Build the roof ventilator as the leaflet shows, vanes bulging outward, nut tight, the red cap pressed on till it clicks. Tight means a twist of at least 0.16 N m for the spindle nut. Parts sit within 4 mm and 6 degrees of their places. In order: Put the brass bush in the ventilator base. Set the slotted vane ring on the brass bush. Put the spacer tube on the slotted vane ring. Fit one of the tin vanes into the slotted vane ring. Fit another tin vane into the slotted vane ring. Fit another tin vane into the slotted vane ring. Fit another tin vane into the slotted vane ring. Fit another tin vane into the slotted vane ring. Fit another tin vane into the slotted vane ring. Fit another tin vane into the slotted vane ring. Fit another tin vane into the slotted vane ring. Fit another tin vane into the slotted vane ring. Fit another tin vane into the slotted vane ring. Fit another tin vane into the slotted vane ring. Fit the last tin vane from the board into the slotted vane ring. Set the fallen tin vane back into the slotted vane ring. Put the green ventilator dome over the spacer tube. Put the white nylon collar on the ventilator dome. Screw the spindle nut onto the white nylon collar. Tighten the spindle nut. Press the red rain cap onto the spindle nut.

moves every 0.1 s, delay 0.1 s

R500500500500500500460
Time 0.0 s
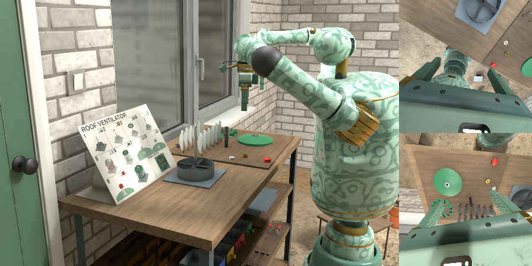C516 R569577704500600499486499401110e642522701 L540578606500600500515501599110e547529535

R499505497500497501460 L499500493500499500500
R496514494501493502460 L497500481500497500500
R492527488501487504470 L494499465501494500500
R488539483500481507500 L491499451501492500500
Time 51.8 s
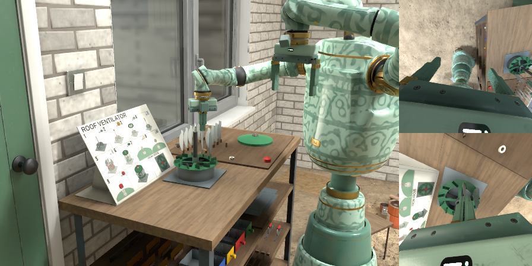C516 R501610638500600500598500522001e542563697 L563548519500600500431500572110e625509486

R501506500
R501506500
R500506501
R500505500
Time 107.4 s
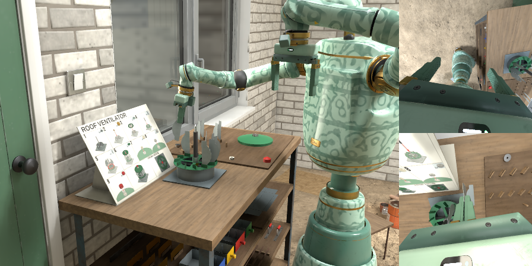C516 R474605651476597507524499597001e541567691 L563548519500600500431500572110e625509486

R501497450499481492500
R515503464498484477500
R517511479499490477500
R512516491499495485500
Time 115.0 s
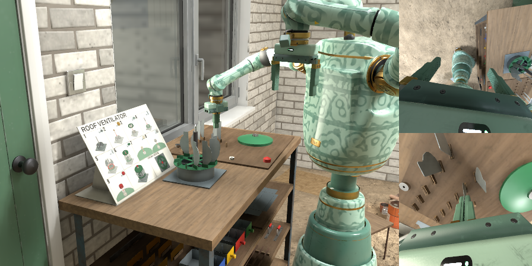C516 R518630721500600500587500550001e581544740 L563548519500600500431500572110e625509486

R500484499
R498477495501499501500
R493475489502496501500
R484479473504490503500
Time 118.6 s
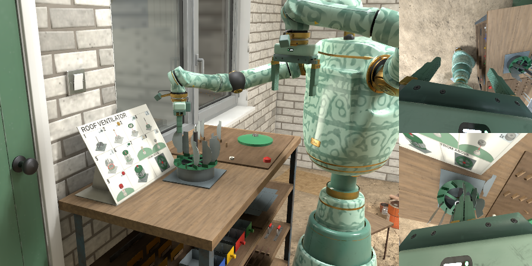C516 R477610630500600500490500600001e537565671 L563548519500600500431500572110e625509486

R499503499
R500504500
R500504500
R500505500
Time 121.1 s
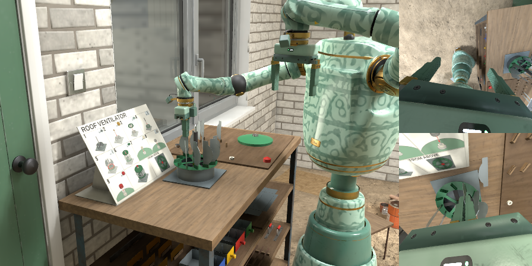C516 R484616637500600500539500592022e540570682 L563548519500600500431500572110e625509486

hold
R500497500
R500488500
R500479501
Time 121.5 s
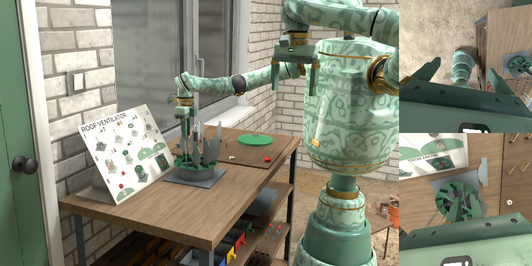C516 R484614637500600500539500592022e540569682 L563548519500600500431500572110e625509486

R500475506500502500500
R500477514501504501500
R499489532501507501500
R498501549501511501500
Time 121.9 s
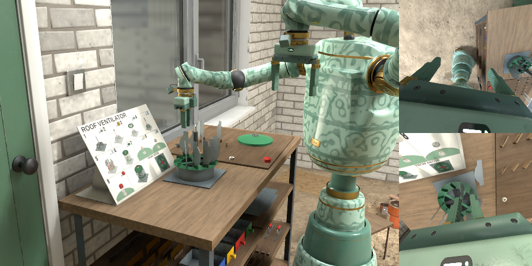C516 R483606643499600501544500590022e539565688 L563548519500600500431500572110e625509486

R499508561500514501500
R500508566500514501500
R501508566500513500500
R502509566500513499500
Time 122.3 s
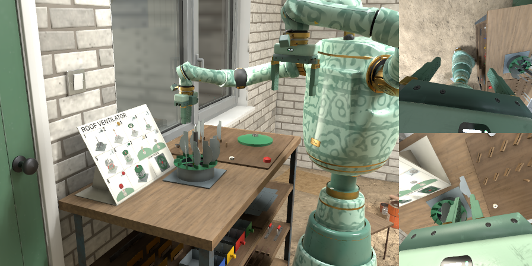C516 R483609670498600501560500580022e546565704 L563548519500600500431500572110e625509486

R502510566500514500500
R501509567500514500500
R502509566500514500500
R503509566500514500500
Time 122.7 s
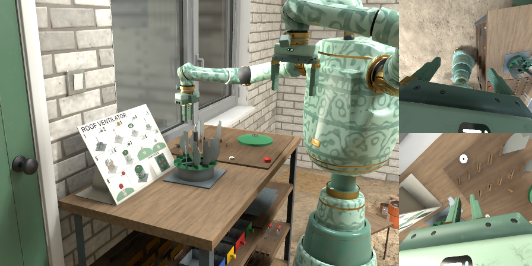C516 R483613694499600501573500568022e552564714 L563548519500600500431500572110e626509486

R502509565500514500500
R502508560500512500500
R504508545500509500500
R506508529500506500500
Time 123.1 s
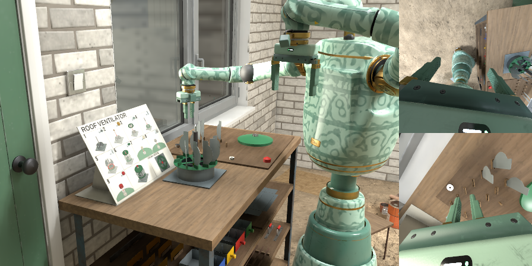C516 R484617722500600500585500552022e557562720 L563548519500600500431500572110e626509486

R505505514
hold
hold
hold
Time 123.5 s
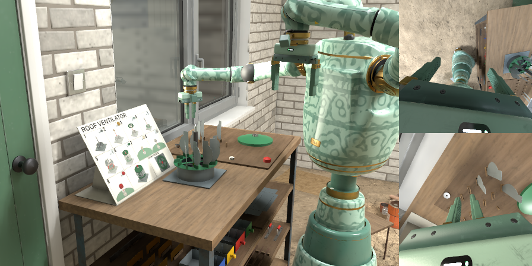C516 R486619725500600500587500550022e558562721 L563548519500600500431500572110e625509486

hold
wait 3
R500500499
hold
hold
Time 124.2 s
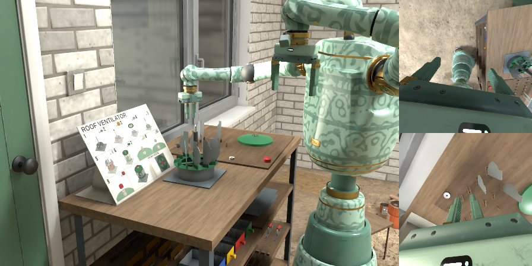C516 R486619725500600500587500550022e558562721 L563548519500600500431500572110e625509486

hold
R509500505
R517502509
R522504513
R521507513
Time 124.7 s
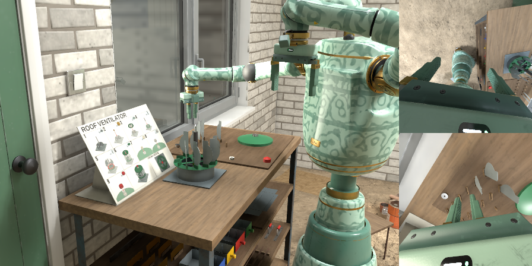C516 R489619727500600501587500550022e562562725 L563548519500600500431500572110e625509486

R516513510
R509518505
R504519502
R502516501
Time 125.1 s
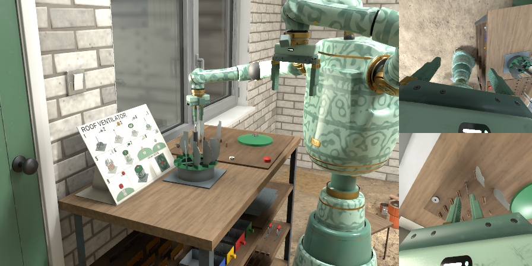C516 R495625731500600500587500550022e568561730 L563548519500600500431500572110e625509486

R501512500500499500500
R500507500500499500478
R500503500
hold
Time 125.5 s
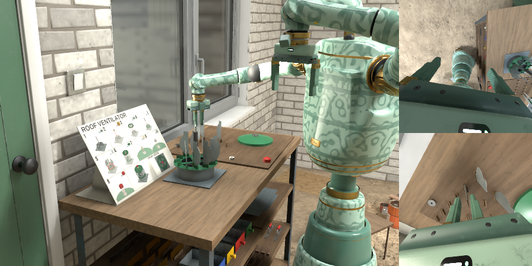C516 R496630731500600500586500551010e567563729 L563548519500600500431500572110e625509486

hold
R500499499
R500492499
R499483499
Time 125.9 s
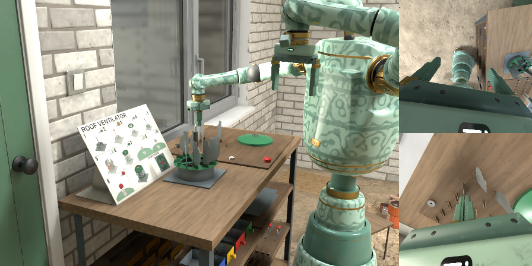C516 R496630731500600500586500551001e568563729 L563548519500600500431500572110e625509486

R498476495500499501500
R496473487501496501500
R493478470502490502500
R488483452504484503500
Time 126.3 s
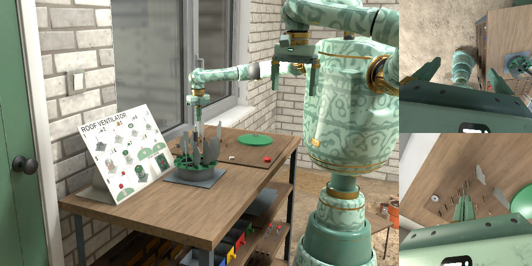C516 R495620727499600502584500554001e567560729 L563548519500600500431500572110e625509486

R485486440504481503500
R484485436504480504500
R484485436504479505500
R483485436504479505500
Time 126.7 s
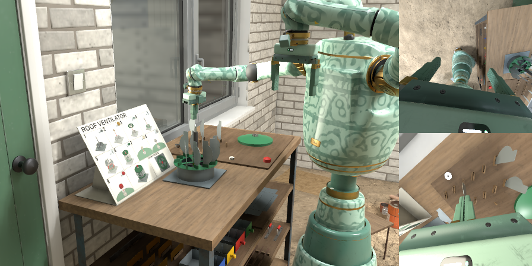C516 R488614702492599507566500575001e560564722 L563548519500600500431500572110e625509486

R483486436504479506500
R482487435504479506500
R483487434503479507500
R483486434502479508500
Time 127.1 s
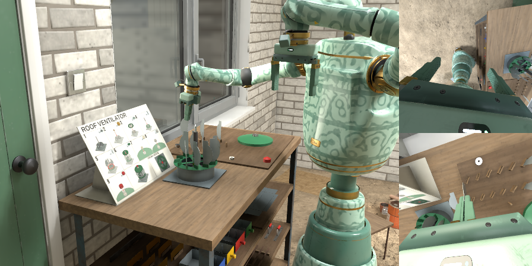C516 R481608675482598509540499592001e550567708 L563548519500600500431500572110e625509486

R481486436503479511500
R479486436503479514500
R483488436501479510500
R490493440500480501500
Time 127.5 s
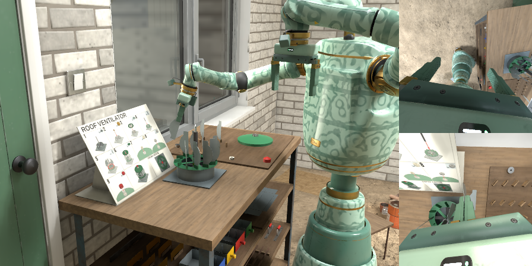C516 R473603648464593505511499599001e542569692 L563548519500600500431500572110e625509486

R504501453500484484500
R516510468501488470500
R517517483501492472500
R512519492501496483500
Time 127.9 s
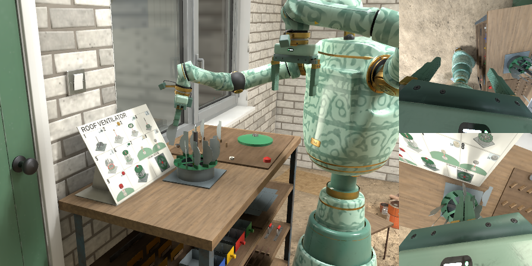C516 R474604631484599500490499600001e537565677 L563548519500600500431500572110e625509486

R507514498501499493500
R503505500500500498500
R501500501
hold
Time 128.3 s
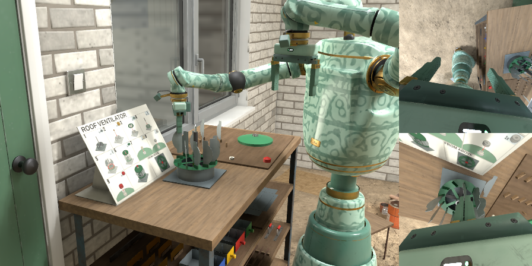C516 R477609629500600500486500599001e537564670 L563548519500600500431500572110e625509486

hold
hold
R500500500
R499502500
R499504500500499500500
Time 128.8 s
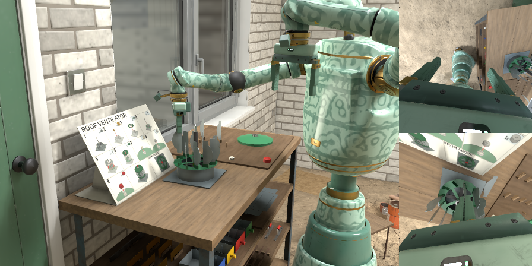C516 R477610629500600500487500599001e537565670 L563548519500600500431500572110e625509486

R499505501
R500505501
R500504500
R501504500
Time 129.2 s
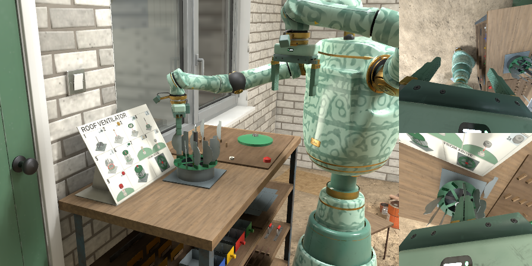C516 R477612629500600500486500599001e537565669 L563548519500600500431500572110e625509486

R501505500
R500505500500499500500
R500504499500498500500
R500504499500498500500
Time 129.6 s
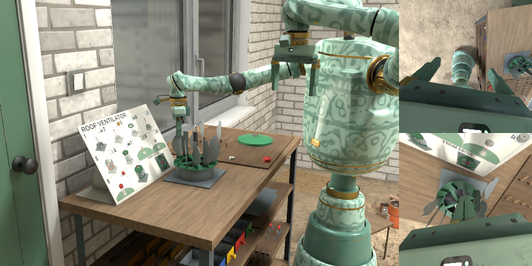C516 R477614629500600500485500599001e537566669 L563548519500600500431500572110e625509486

R500505499500498500500
R500503499500498501500
hold
hold
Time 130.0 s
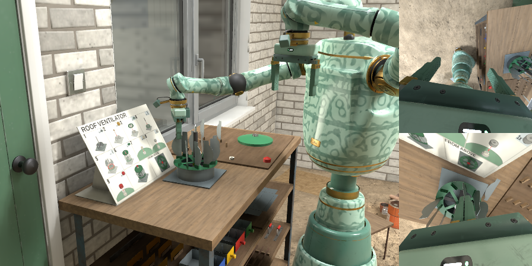C516 R477615628500600500482500598001e537567668 L563548519500600500431500572110e625509486

hold
R503500506500510500500
R507500511500519500500
R510500515500525500500
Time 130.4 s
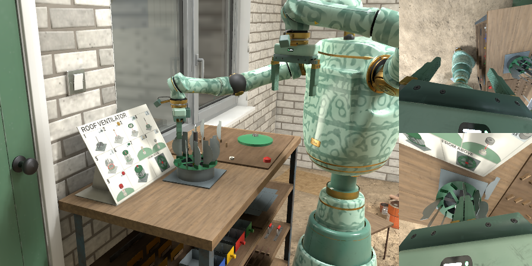C516 R477615630500600500491500600001e537567669 L563548519500600500431500572110e625509486

R511500514500527500500
R511499512500524500500
R509500508500518500500
R507500505500513500500
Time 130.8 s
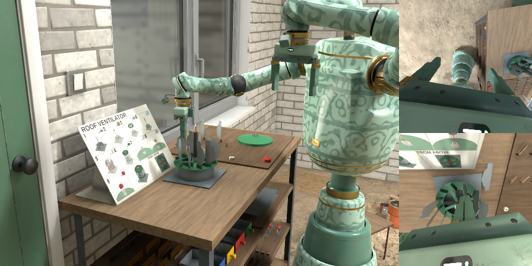C516 R482615635500600500528500596001e539570679 L563548519500600500431500572110e625509486

R505500504500509500521
hold
hold
hold
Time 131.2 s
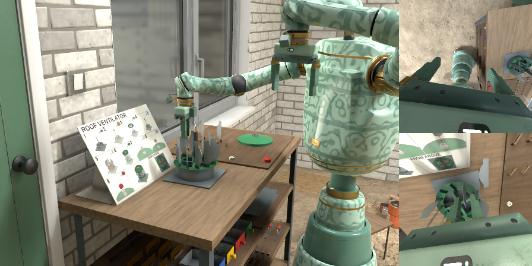C516 R483616636500600500536500593022e540570681 L563548519500600500431500572110e625509486

R500497500
R500489500
R500480501
R501474504500501500500
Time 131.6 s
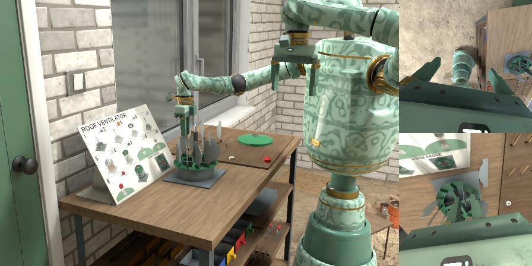C516 R483612636500600500536500593022e539568682 L563548519500600500431500572110e625509486

R503474511500503500500
R506482527500507501500
R510492544501511501500
R514500556501513500500
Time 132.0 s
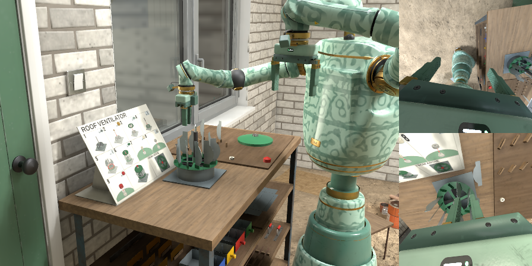C516 R485604647498600501544500590022e541564692 L563548519500600500431500572110e625509486

R516504559500513500500
R519508561500514499500
R520511559500513499500
R520512559500513499500
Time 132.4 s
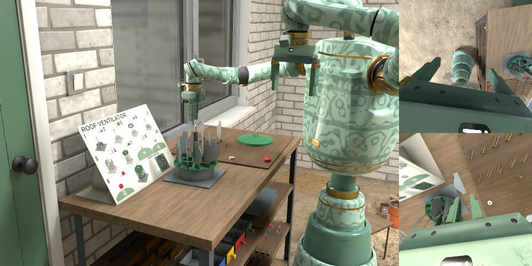C516 R493607671498600501560500580022e551563713 L563548519500600500431500572110e626509486

R520512559499513499500
R521511560499512499500
R520511559500512499500
R520511558500512499500
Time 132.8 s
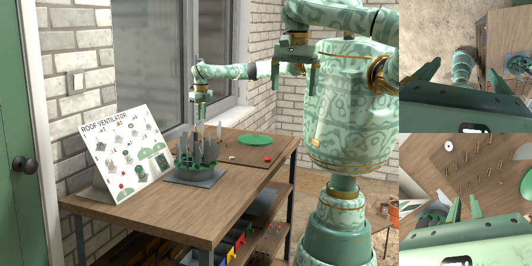C516 R501612696499600500574500567022e566558729 L563548519500600500431500572110e625509486

R520511558500512499500
R519510556500511500500
R517509552500511500500
R515509540500508500500
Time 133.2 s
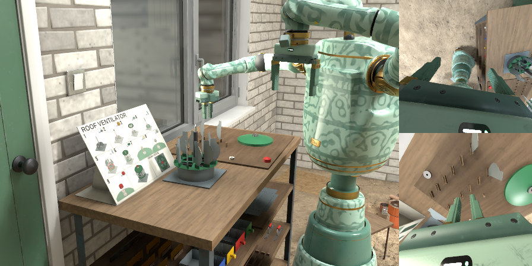C516 R509617719500600500584500554022e577548738 L563548519500600500431500572110e625509486

R512508525500505500500
R507505511
R503501504
hold
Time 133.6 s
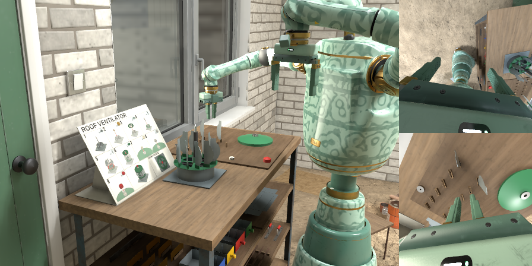C516 R512619726500600500586500550022e580544739 L563548519500600500431500572110e625509486

hold
R508501504
R517502508
R523503512
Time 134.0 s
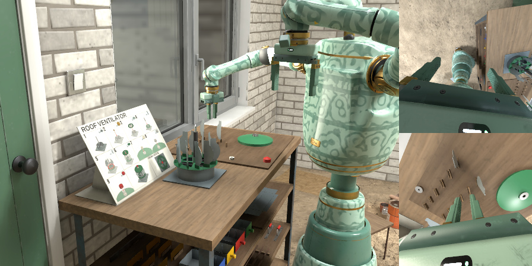C516 R515620727500600500586500550022e582541740 L563548519500600500431500572110e625509486

R523505513
R518512510
R511518506
R505519503
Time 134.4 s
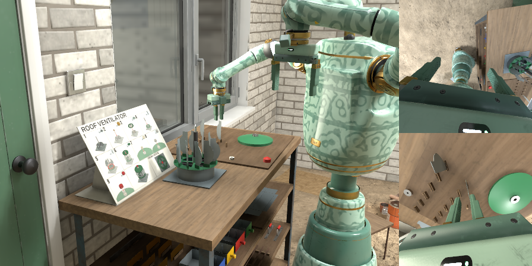C516 R522625731500600500586500550022e585535741 L563548519500600500431500572110e625509486

R502517501
R501512500
R501508500500500500478
R500504500
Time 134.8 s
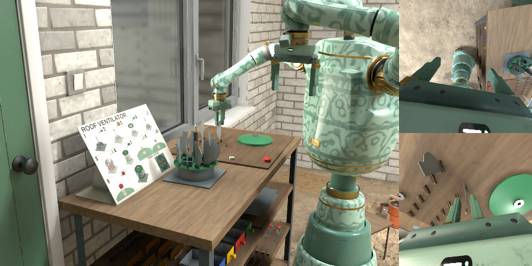C516 R523630732500600500586500550007e584538741 L563548519500600500431500572110e625509486

hold
hold
R500499500
R500492500
R500484499
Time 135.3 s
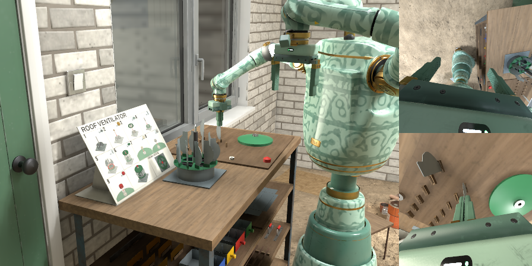C516 R523630732500600500586500550001e584537741 L563548519500600500431500572110e625509486

R498477496501498500500
R494474489501496501500
R484477473503491502500
R475483456505485504500
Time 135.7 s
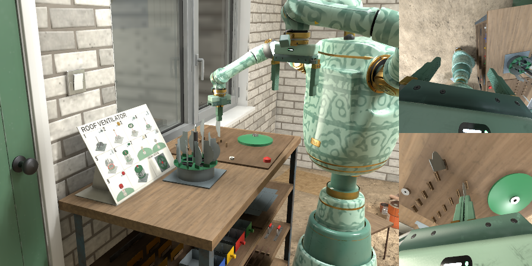C516 R521621729499600501584500554001e585536741 L563548519500600500431500572110e625509486

R469487446506481505500
R467487443506480505500
R467485442505480506500
R467484442505480507500
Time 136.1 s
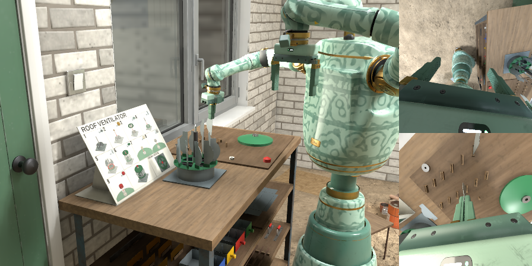C516 R508615706491599508567500575001e574553736 L563548519500600500431500572110e625509486

R466484443506481509500
R465485441506481510500
R466487440504480509500
R467488440503480507500
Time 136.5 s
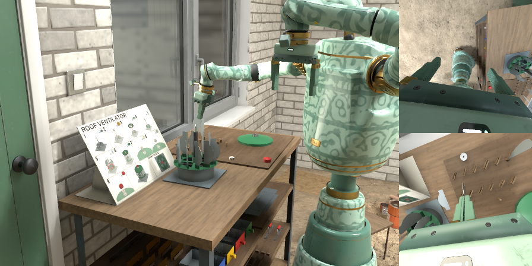C516 R496609686478597512547500588001e563564725 L563548519500600500431500572110e625509486

R468488440502481508500
R468488440502481510500
R467488439502481513500
R468490439502482514500
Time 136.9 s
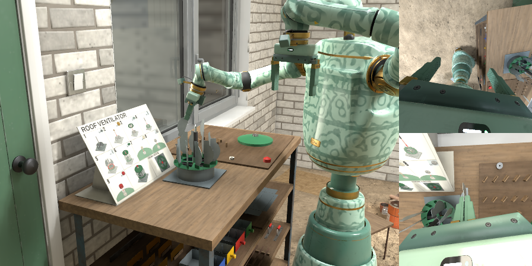C516 R480603657462592507517500599001e548572702 L563548519500600500431500572110e625509486

R477494442500482504500
R488498446500483489500
R503507460501486474500
R514514473502489466500
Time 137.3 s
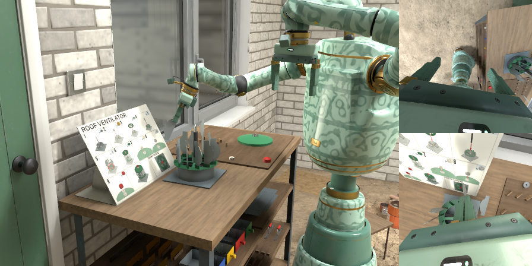C516 R472601634465594498493499600001e539569681 L563548519500600500431500572110e625509486

R516518486502493471500
R511519494502496483500
R506513499501499493500
R502505500500500498500
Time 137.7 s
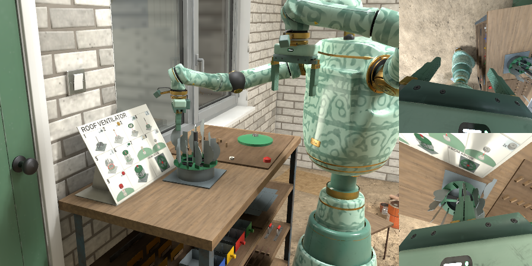C516 R476608629498600500483500599001e537565669 L563548519500600500431500572110e625509486

hold
hold
hold
hold
hold
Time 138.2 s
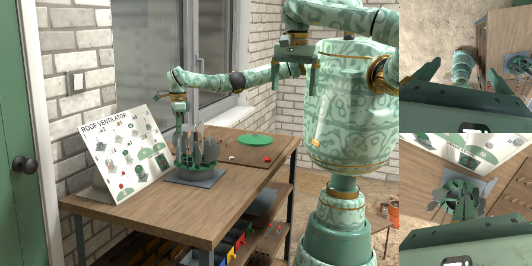C516 R477609629500600500483500599001e537565668 L563548519500600500431500572110e625509486

R500500501
hold
R500499501
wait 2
R500501500500499500500
R500502500500498500500
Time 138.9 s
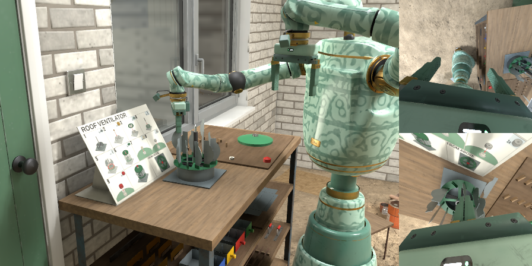C516 R477609629500600500483500599001e537565668 L563548519500600500431500572110e625509486

R500504499500498500500
R500504500
R500505500
R500505500
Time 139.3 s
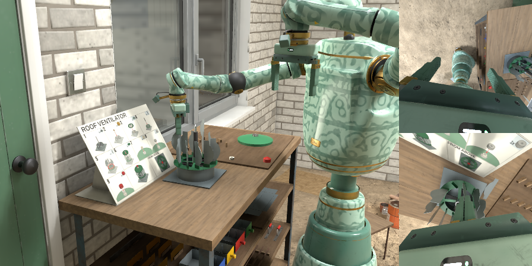C516 R476611629500600500481500598001e537565668 L563548519500600500431500572110e625509486

R500505500
R501504500500499500500
R501504500
R500505499500498500500
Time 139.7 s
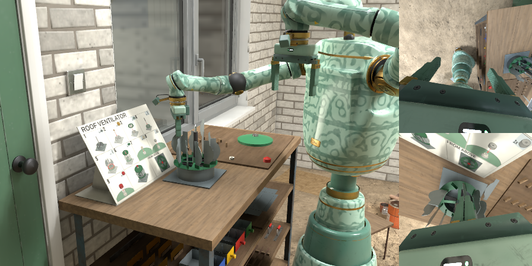C516 R476613629500600500480500598001e537566668 L563548519500600500431500572110e625509486

R500505499500498500500
R500504498500498500500
R500503499
R500501500500499501500
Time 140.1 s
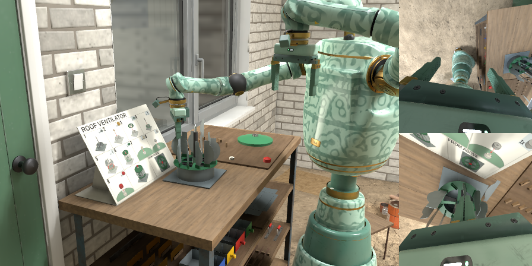C516 R476615628501600500477500597001e537567667 L563548519500600500431500572110e625509486

hold
hold
hold
R503500506500510500500
